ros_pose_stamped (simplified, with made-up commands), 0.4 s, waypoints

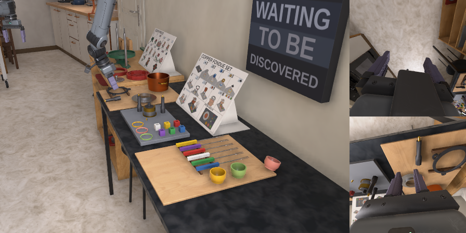R 130 -450 109, 26 -23 -94, 61 79 -2, 32. L 181 349 261, 0 0 -100, 50 -87 0, 94. Base. Camera -1086 -1457 633, 80 43 -41, 47 -88 1
right_pose: {position: {x: 0.1297, y: -0.4500, z: 0.1087}, orientation: {x: 0.318, y: 0.932, z: -0.065, w: 0.164}}
right_gripper: {position: 0.0324}
left_pose: {position: {x: 0.1807, y: 0.3494, z: 0.2611}, orientation: {x: 0.966, y: 0.258, z: 0.000, w: 0.000}}
left_gripper: {position: 0.0940}
base: {forward: 0.0000, left: 0.0000, turn_left: 0.000}

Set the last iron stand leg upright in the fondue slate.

right_pose: {position: {x: 0.1393, y: -0.4056, z: 0.0743}, orientation: {x: 0.349, y: 0.912, z: -0.078, w: 0.201}}
left_pose: {position: {x: 0.1807, y: 0.3494, z: 0.2610}, orientation: {x: 0.966, y: 0.258, z: 0.000, w: 0.001}}
